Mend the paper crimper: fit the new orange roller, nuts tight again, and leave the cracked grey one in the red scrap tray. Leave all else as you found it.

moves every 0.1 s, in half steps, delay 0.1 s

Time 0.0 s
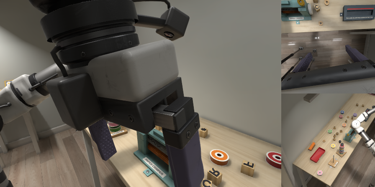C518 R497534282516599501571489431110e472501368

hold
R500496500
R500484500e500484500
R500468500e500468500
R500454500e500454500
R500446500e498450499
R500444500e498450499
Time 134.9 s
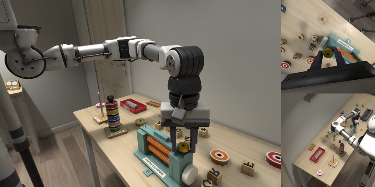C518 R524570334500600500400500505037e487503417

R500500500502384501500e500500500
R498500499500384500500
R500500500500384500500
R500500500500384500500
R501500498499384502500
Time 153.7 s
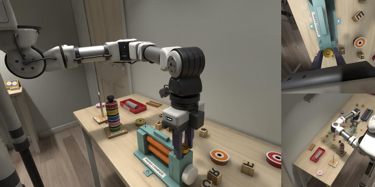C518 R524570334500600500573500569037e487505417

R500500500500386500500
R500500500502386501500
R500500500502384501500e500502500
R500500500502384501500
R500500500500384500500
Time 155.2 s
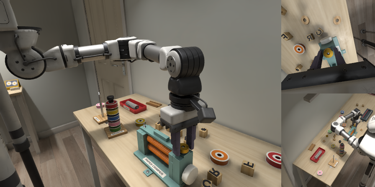C518 R524570334500600500416500446037e487503417

R498500499500384500500
R500500500500392500463
R502500501500430500500e501506498
R500500500500470500500
hold
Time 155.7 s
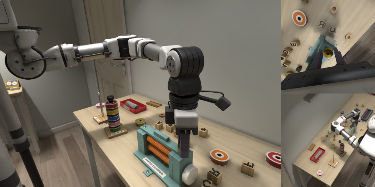C518 R524570334500600500488500401037e487502416

R500500500
hold
R500500500500504500500
R500500500500522500500
R500500500500546500500
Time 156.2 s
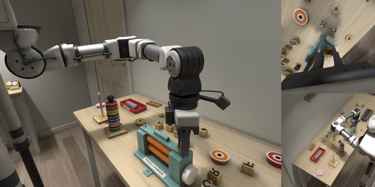C518 R524570334500600500489500401027e487503417

R500500500500576500500
R500500500500600500500
R500500500500614500500
R500500500500616500500
R500500500498616499500
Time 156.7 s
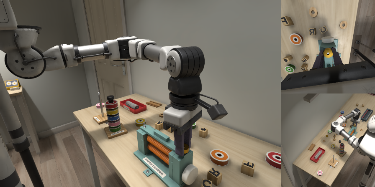C518 R524570334500600500424500435027e487503417

R500500500498616499500
R500500500498618499500
R501500498498618499500
R501500498498616499500
R501500498498616499500
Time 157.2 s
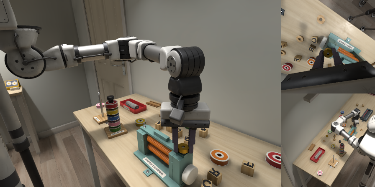C518 R524570334500600500404499529027e488503416

R500500500498616499500
R500500500498618499500
R501500498498618499500e498508506
R501500498498614499500
R501500498498600499500
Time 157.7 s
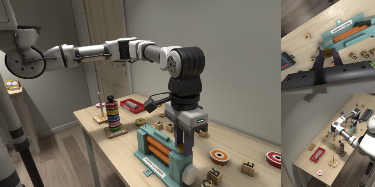C518 R524570334500600501473499596027e488504416

R501500498497584500500
R501500498497568500500
R501500498497554500500
R501500498498542499500
R501500498498532499500
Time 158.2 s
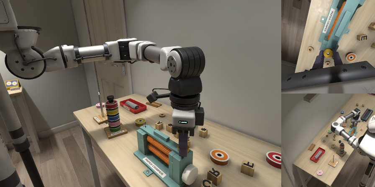C518 R524570334499600501533500594027e488505416

R500500500498520499500
hold
R498500499500506500500
hold
hold
R500500500500504500516
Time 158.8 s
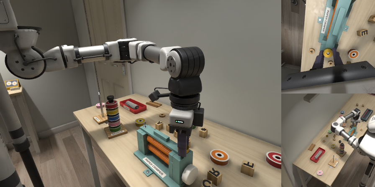C518 R524570334500600500542500591027e488505417

hold
hold
hold
hold
hold
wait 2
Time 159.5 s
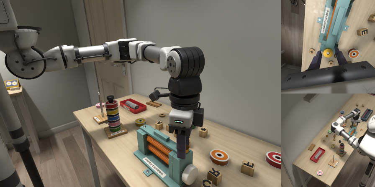C518 R524570333500600500544500590043e488505417

R500480500500496500500
R500460506498490499500
R503452521498476496500
R507462541497462495500
R515480565493442489500
R519494582492428482500e455500580
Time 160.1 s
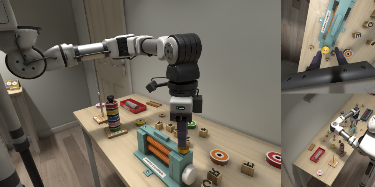C518 R524563337502600499530500595043e485501421

R518506589488416480500
R517514588486412483500
R517520588485408487500
R517522588484404494500
R515522587484402500500
